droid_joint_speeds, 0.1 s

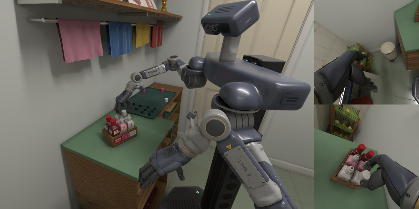R joints 72 94 -104 95 105 -41 -21, 498 -290 166, -1 -1 -100, 80 60 -1, 40, tips 14 19 125, 23 74 126, 6 74 125, -10 40 65, -22 39 58. L joints 101 62 -55 144 78 -101 27, 293 294 264, 0 0 -100, -100 0 0, 96, tips 15 12 123, 21 -106 124, 4 -106 125, -13 -107 122, -28 -104 102. Torso joints 583. Base. Camera 343 619 678, -6 -89 -45, -100 5 4

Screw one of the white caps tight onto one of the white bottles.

[-0.31, -0.54, 0.60, -0.78, 0.49, -1.29, -2.00, 0.58, 0.000, 0.000, 0.000, 0.000, 0.000, 0.000, 0.000, 0.000, 0.000, 0.000, 0.000, 0.000, 0.000, 0.000, 0.000, 0.02, -0.04, -0.04, 0.00, -0.04, 0.01, -0.04, 0.00, 0.000, 0.000, 0.000, 0.000, 0.000, 0.000, 0.000, 0.000, 0.000, 0.000, 0.000, 0.000, 0.000, 0.000, 0.000, 0.006, 0.000, 0.000, 0.00]
